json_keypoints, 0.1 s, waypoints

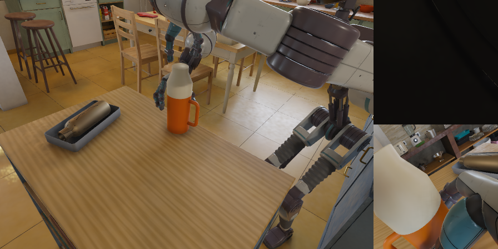R 611 -205 116, 10 86 -50, 99 -12 0, 106, tips 22 -4 153, 30 122 155, 5 122 155. L 610 -181 315, 1 1 -100, 97 23 1, 79, tips 23 -9 153, 33 -106 155, 9 -110 155. Base. Camera 922 501 581, -36 -72 -60, -91 41 5
{"right": {"points": [598.5, -308.5, 176.1, 548.4, -198.0, 116.1, 673.2, -212.8, 116.1], "thumb": [22.1, -4.0, 153.0], "index": [29.8, 122.3, 154.9], "middle": [5.3, 121.8, 154.5]}, "left": {"points": [608.7, -182.0, 435.4, 658.1, -169.2, 316.1, 561.9, -192.3, 314.8], "thumb": [22.9, -8.6, 153.5], "index": [33.4, -106.2, 154.8], "middle": [9.1, -109.6, 154.7]}, "base": [0.0, 0.0, 0.000]}

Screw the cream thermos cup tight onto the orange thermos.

{"right": {"points": [592.1, -340.4, 184.9, 535.6, -228.7, 125.2, 673.6, -245.3, 125.4], "thumb": [21.5, -12.7, 152.5], "index": [29.6, 129.6, 153.9], "middle": [5.3, 130.3, 154.5]}, "left": {"points": [601.8, -157.8, 469.3, 643.5, -130.0, 349.3, 559.9, -185.2, 349.3], "thumb": [22.4, -8.0, 153.4], "index": [33.5, -107.9, 154.8], "middle": [9.2, -108.8, 154.1]}, "base": [-0.1, -0.2, 0.000]}
